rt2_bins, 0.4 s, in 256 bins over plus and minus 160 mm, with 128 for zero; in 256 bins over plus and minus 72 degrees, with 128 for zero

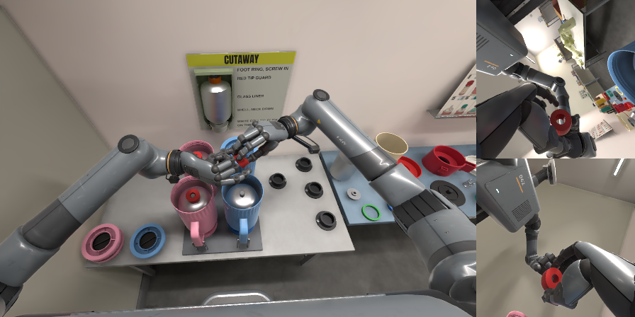R 452 -37 450, -37 76 -53, -26 46 85, 38, tips 17 19 123, 26 74 125, 6 73 125, -13 42 56. L 442 -18 449, 50 -86 -8, 85 51 -16, 43, tips 17 -6 124, 27 -86 125, 6 -44 73, -13 -40 66. Base. Camera 125 -4 869, 61 -3 -79, -5 -100 0

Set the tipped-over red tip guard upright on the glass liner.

0 128 128 128 128 128 128 195 128 128 128 128 128 128 128 128 128 128 128 128 124 134 123 128 128 128 141 128 128 128 128 128 128 128 128 128 128 128 128 128 128 128
